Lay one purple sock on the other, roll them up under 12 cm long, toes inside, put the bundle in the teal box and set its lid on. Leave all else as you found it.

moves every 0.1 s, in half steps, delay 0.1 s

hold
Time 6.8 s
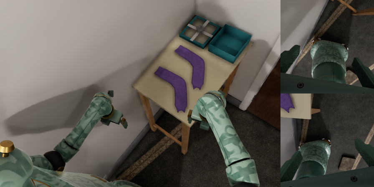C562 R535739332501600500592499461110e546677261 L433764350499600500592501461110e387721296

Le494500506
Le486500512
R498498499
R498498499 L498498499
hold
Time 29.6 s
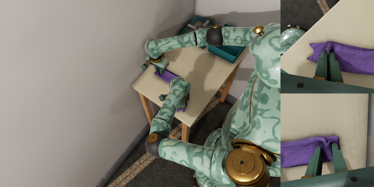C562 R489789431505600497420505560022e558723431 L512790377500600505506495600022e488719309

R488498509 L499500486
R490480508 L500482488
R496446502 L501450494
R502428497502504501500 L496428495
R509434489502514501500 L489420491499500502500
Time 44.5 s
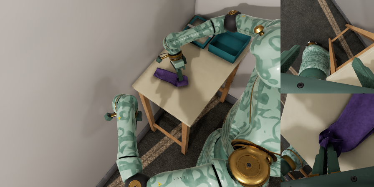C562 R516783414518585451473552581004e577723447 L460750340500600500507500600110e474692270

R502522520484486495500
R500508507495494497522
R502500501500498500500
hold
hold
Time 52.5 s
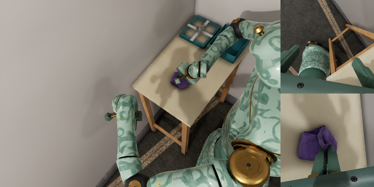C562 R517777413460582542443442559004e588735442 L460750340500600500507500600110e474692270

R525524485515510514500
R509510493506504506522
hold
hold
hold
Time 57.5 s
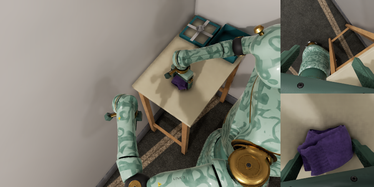C562 R518790414500600500432500573090e588745430 L460751340500600500507500600110e474692270

R502500501500500500490
R502500501500500500490
R501498498500500500490
R501498498500500500490
R500498500500500500490
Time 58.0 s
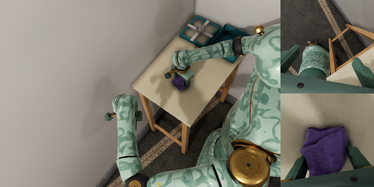C562 R518790414500600500432500573068e588745430 L460751340500600500507500600110e474692270

R500500500500500500490
R500500500500500500490
R501500498500500500490
R502498501500500500490
R502498501500500500490
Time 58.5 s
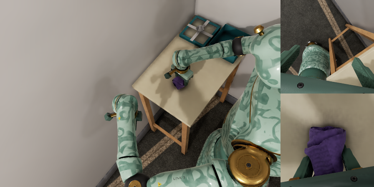C562 R518790414500600500432500573040e588745430 L460751340500600500507500600110e474692270

R500500500502500501490
hold
R501500498500500500500
R500480500
R502448501
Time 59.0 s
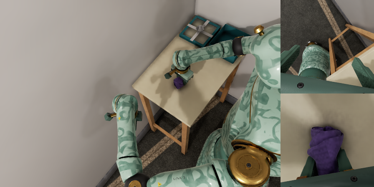C562 R518789414500600500432500573031e588745430 L460751340500600500507500600110e474692270

R502424501
R500416500
R500416500
R500416500
R502434501e477442542
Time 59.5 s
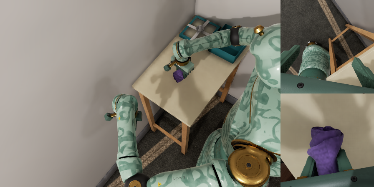C562 R518768414499600501432499573031e582733441 L460751340500600500507500600110e474692270

R502466501e487464525
hold
hold
hold
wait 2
B500502502
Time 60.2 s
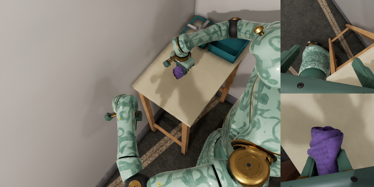C562 R518764414500600500432500573031e581729444 L460750340500600500507500600110e474692270

B500503504
B500505506
B500506507
B500508508
B500509510
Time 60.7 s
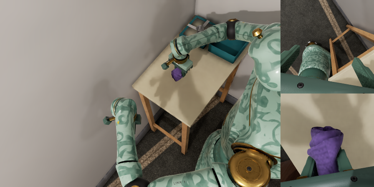C562 R515764410500600500431500572031e577729442 L459750335500600500505500600110e474692265

B501510511
B501510512
B500510512
B500510512
B500510512
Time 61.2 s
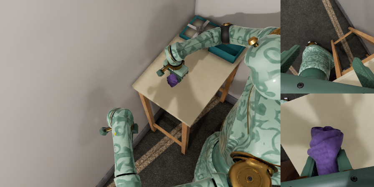C562 R509764402500600500428500569031e569729436 L456751325500600500500500600110e475692255

B500510512
B500510511
B500509510
B500507508
B500506507
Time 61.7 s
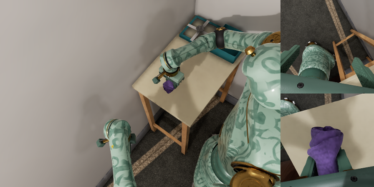C562 R504764394500600500425500566031e563729431 L454751315500600500496500600110e475692247

B500505506
B500503504
B500502502
B501502502
B501504504
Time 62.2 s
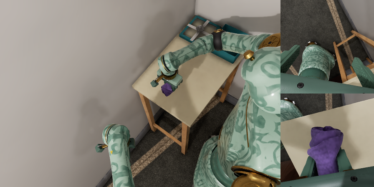C562 R502764392500600500424500565031e561729429 L453750312500600500495500600110e475692244

B500506507
B500507508
B500505506
hold
hold
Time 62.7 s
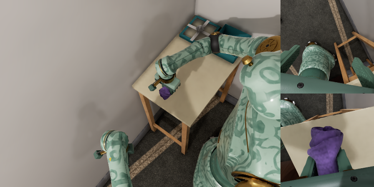C562 R499764388500600500423500563031e557729426 L452751307500600500493500600110e476692239

hold
hold
hold
hold
hold
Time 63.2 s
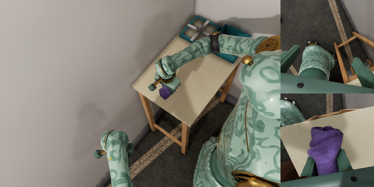C562 R500764388500600500423500563031e557729426 L452751307500600500493500600110e476692239

hold
Re503522483
Re505538468
Re505540464
Re504534465
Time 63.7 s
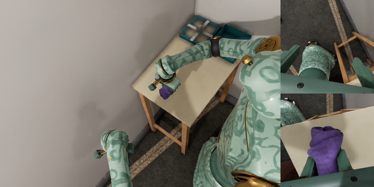C562 R500764388500600500423500563031e558735421 L452750307500600500493500600110e476692239

Re503526472
hold
hold
hold
R532498528500516500500e531486537
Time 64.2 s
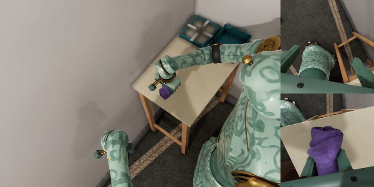C562 R500764388500600500423500564031e559738418 L452751307500600500493500600110e476692239

R562498556500532500500e566470574
R578498569500540500500e586464579
R578500569500540500500e591472563
R576500568500540500500e594476549
R579500568499540497500e599474540
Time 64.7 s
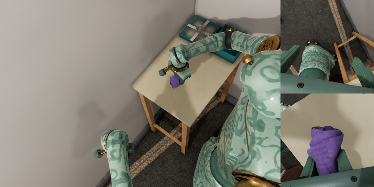C562 R518764404499600500447499585031e580732434 L452751307500600500493500600110e476693239

R578498569499540497500e599470533
R578500569501540498500e602464528
R579500568501540498500e603458522
R579500568500540500500e603450515
R576500568500540500500e599446510
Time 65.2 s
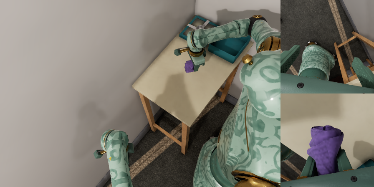C562 R538764422499600500481500598031e607722440 L452751307500600500493500600110e476692239

R578500569501540498500e595446501
R577498567501538498500
R579498568501540498500
R579500568501540498500e573512455
R579502570501540498500e564526447
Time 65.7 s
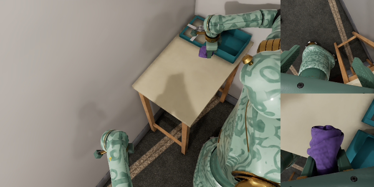C562 R557764439499600500516500599030e630715435 L452751307500600500493500600110e476692239

R580502569501540498500e553522450
R580500569499540497500e544516457
R579500568499540497500
R579502568501540498500
R580502566501540498500
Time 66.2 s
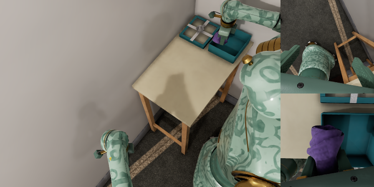C562 R578763458499600500550500587030e642719423 L452750307500600500493500600110e476692239

R574502560501538498500e515508479
R548502538501524498500
hold
R503502499498502499500
hold
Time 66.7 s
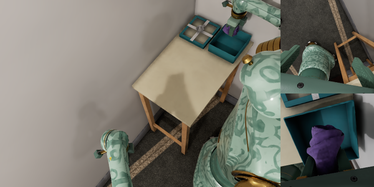C562 R588763466500600500564500577030e644720421 L452751307500600500493500600110e476692239

hold
hold
hold
hold
hold
hold
hold
R500500500
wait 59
R499544495
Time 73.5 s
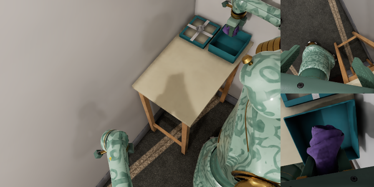C562 R588764466500600500564500576030e644720421 L452750307500600500493500600110e476692239

R496588491502498501500e481562465
R497608493e473574459
R498598496e471564462
R499576497e477544472
R501548498e485526482
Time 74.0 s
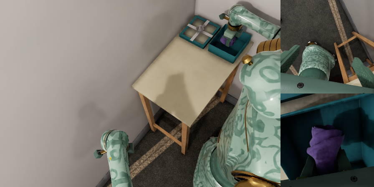C562 R587787465500600500564500577030e638734413 L452750307500600500493500600110e476692239

R501522498e493512491
R501506498500500500500e498506496
hold
hold
R500500500500500500529
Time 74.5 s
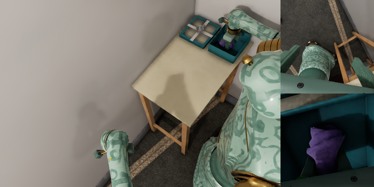C562 R587789465500600500564500577030e637736411 L452751307500600500493500600110e476692239

R500498500500500500540
R500496500500500500540
R502490501500500500525
R502460501
R502428501
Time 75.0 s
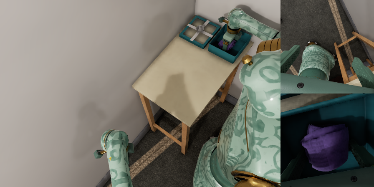C562 R587786465500600500564500577088e638734413 L452751307500600500493500600110e476693239

R504412498
R509406493e529446522
R523406481e537446508
R532410473e544446496
R527442479
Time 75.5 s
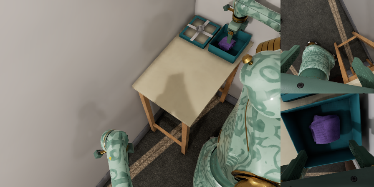C562 R591763462500600501564500577088e647720416 L452751307500600500493500600110e476692239

hold
hold
hold
hold
hold
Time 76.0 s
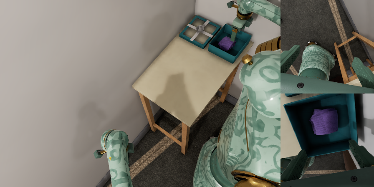C562 R592760461500600500564500577088e649718416 L452750307500600500493500600110e476692239

hold
R495500504
R471500525
R443502550
R428504562
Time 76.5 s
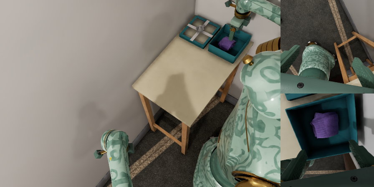C562 R587760466500600500564500577088e644717422 L452750307500600500493500600110e476692239

R427506561e435486566
R429508558e436486557
R431510557e432480555
R435512555
R436516553
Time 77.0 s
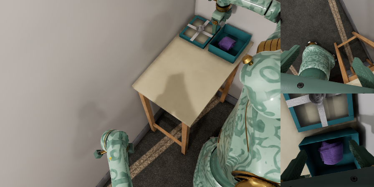C562 R568763481501600499564500577088e627711438 L452750307500600500493500600110e476692239

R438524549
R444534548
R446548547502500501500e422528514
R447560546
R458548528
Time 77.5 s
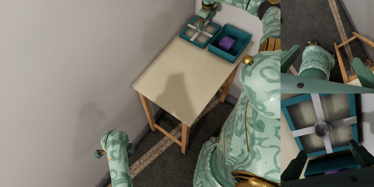C562 R555773494501600499565500576088e607713445 L452750307500600500493500600110e476692239

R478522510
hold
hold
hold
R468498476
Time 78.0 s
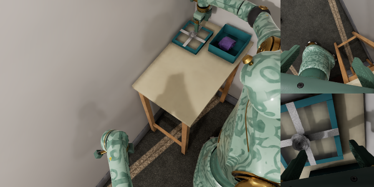C562 R552776495500600500564500577088e603715444 L452750307500600500493500600110e476692239

R443498455501498503500
R455498462
hold
hold
hold
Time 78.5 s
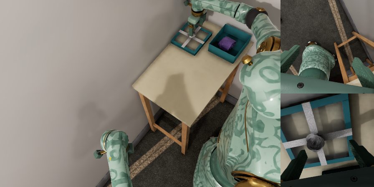C562 R544776489499600500564500577088e601717444 L452750307500600500493500600110e476692239

R479500485498500499500
R462498470499500497500
R469498477
R489500491
hold
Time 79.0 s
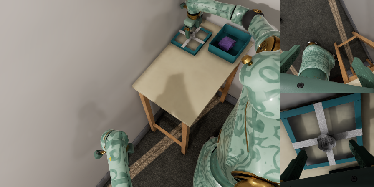C562 R539776485501600500564500577088e598718443 L452751307500600500493500600110e476692239

hold
R495516504500502500488
R490532508
R494538506
R499534502
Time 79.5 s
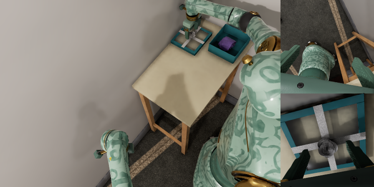C562 R537782486501600500564500576076e594721442 L452751307500600500493500600110e476692239

R500526500
R500518500
R500510500
R503504499499500502500
hold
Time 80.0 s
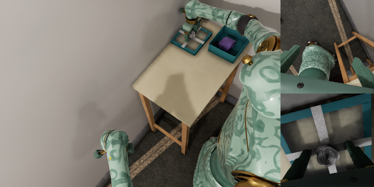C562 R537786486500600500564500577076e593723441 L452751307500600500493500600110e476692239

R500498500500500500460
R500498500500500500460
R500498500500500500460
R500498500500500500460
R501498498500500500490
R501500498500500500490
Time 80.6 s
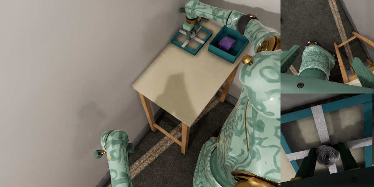C562 R537786486500600499564500577045e593723441 L452750307500600500493500600110e476692239

R500500500500500500490
hold
hold
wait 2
R500466500
R500432500
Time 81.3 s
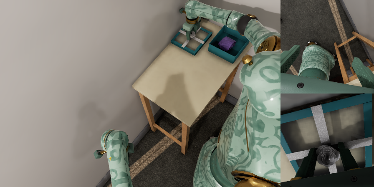C562 R537784486500600499564501576045e594722441 L452751307500600500493500600110e476692239

R502414501
R503416499
R502416501
R500422500
R500450500500500500500
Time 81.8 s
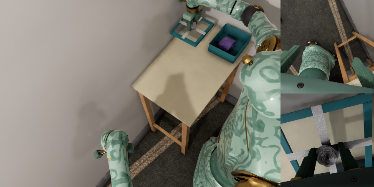C562 R537763486500600500564500577045e597712446 L452751307500600500493500600110e476692239

hold
hold
hold
hold
R537498485e547486500
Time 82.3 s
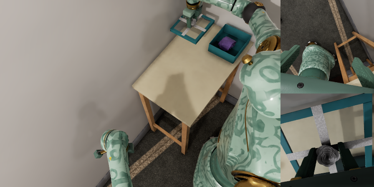C562 R537760486500600500564500577045e598711446 L452751307500600500493500600110e476692239

R572498473500502500500e594452502
R578496470e595426505
R561498471e568444499
R548498475e555490486
R551500477e551526477
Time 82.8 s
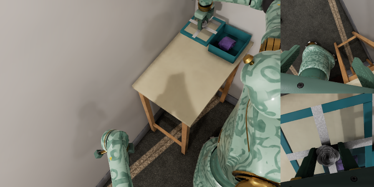C562 R553760479500600500565500576045e617701446 L452751307500600500493500600110e476692239

R570500472e563550461
R590498463
R602498458
R605500456
R593504460
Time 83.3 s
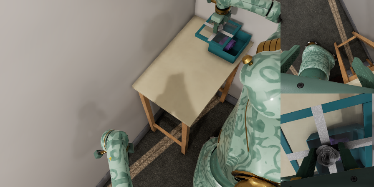C562 R575760470499600500564501576045e636714431 L452750307500600500493500600110e476693239

R575508468e550530439
R548524477
R524538487
R509528493
hold
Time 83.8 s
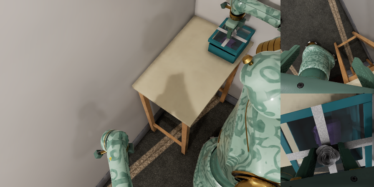C562 R587766465500600499565500576045e643721420 L452751307500600500493500600110e476692239

hold
R500500500
hold
R500504500502498501500
R499508502
R499510502
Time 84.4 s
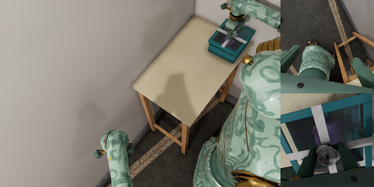C562 R586767465500600500564500577045e643722420 L452750307500600500493500600110e476692239

R500510500
R501510498
R501510498
R500510500
R500510500
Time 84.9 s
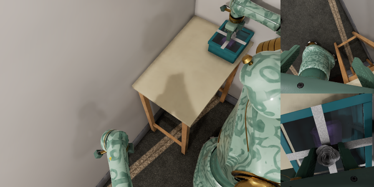C562 R586770465500600500564500577045e642724419 L452750307500600500493500600110e476692239

R500510500
R501510498
R501510498
R500510500
R500508500
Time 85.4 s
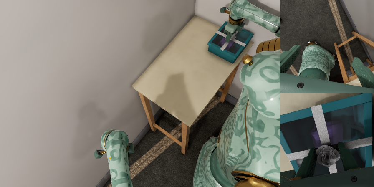C562 R586773465500600500564500577045e642726418 L452750307500600500493500600110e476692239

R500508500
R501510498
R501510498
R500510500
R500498500
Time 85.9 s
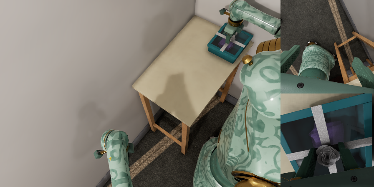C562 R586775465500600500564500577045e641727417 L452750307500600500493500600110e476692239

R502498501
hold
hold
hold
hold
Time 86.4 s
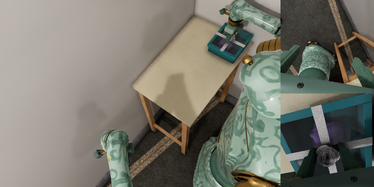C562 R586775465500600500564500577045e641726417 L452750307500600500493500600110e476692239

R500500500500500500532
hold
hold
hold
R500490500
R500464500
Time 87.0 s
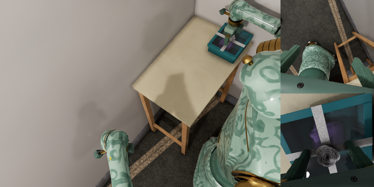C562 R586775465500600500564500577077e641726418 L452750307500600500493500600110e476692239

R502440501500500500503
R503430499
R505430496500500500510e514460515
R514432488e519466504
R528432477500500500510
